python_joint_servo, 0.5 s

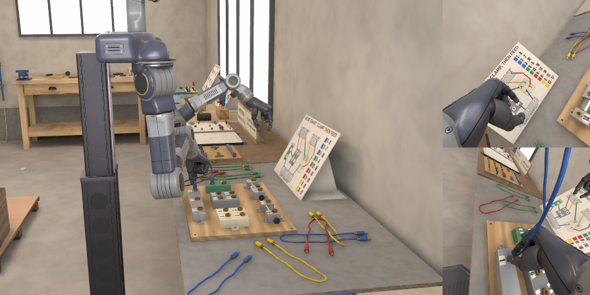R joints 51 9 -125 107 -3 -65 24, 216 132 943, -6 6 -100, 59 81 2, 0, tips 15 38 125, 16 55 126, 7 45 63, -10 42 56, -22 42 51. L joints 62 42 -50 94 54 -78 -24, 534 312 1097, 13 -6 -99, -90 42 -14, 14, tips 15 -27 124, 15 -67 126, 6 -44 74, -10 -41 66, -21 -39 59. Torso joints 741. Base. Camera 64 -1651 1524, 14 96 -25, 99 -15 -1
right.servo_j([0.887, 0.150, -2.175, 1.862, -0.059, -1.133, 0.427])
right.gripper.move(0.000)
right.move_thumb(0.015, 0.038, 0.125)
right.move_index(0.016, 0.055, 0.126)
right.move_middle(0.007, 0.045, 0.063)
right.move_ring(-0.010, 0.042, 0.056)
right.move_little(-0.022, 0.042, 0.051)
left.servo_j([1.086, 0.732, -0.871, 1.636, 0.951, -1.353, -0.419])
left.gripper.move(0.014)
left.move_thumb(0.015, -0.027, 0.124)
left.move_index(0.015, -0.067, 0.126)
left.move_middle(0.006, -0.044, 0.074)
left.move_ring(-0.010, -0.041, 0.066)
left.move_little(-0.021, -0.039, 0.059)
torso.move(0.741)
base.move(0.000, 0.000, 0.000)

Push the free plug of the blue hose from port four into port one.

right.servo_j([0.889, 0.122, -2.118, 1.923, -0.038, -1.221, 0.353])
right.gripper.move(0.011)
right.move_thumb(0.015, 0.025, 0.125)
right.move_index(0.014, 0.071, 0.126)
right.move_middle(0.007, 0.043, 0.068)
right.move_ring(-0.010, 0.039, 0.059)
right.move_little(-0.021, 0.040, 0.053)
left.servo_j([1.087, 0.732, -0.871, 1.641, 0.950, -1.356, -0.416])
